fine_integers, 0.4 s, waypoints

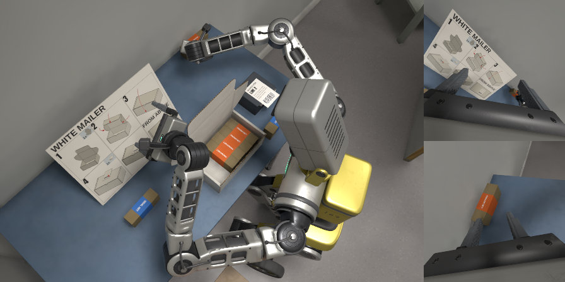R 580 -369 105, 23 -63 -74, -97 -21 -12, 53. L 509 119 372, 79 -34 -51, -5 -87 49, 110. Base. Camera 213 449 1217, 13 -39 -91, -92 -39 3
58000,-36909,10498,20170,-17079,8785,5272,50866,11939,37158,23650,2430,11868,11000,0,0,0

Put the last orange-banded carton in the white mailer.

61416,-42766,9986,15236,-22141,8460,5271,50877,11941,37149,23648,2428,11864,11000,18,-4,3
